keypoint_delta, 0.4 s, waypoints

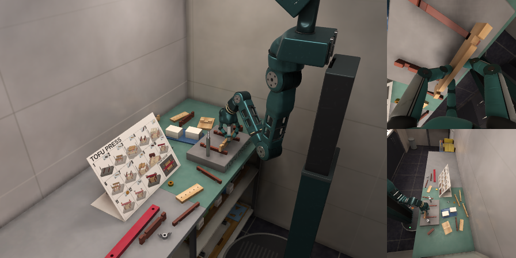R 170 898 1375, 5 100 -2, 85 -5 -53, 31, tips 0 -7 151, 28 16 152, -28 16 152. Base. Camera 1001, 0 53 85, 100 1 0

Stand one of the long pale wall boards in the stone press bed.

R494505505516501488508496493t500514491i498499500m502499500
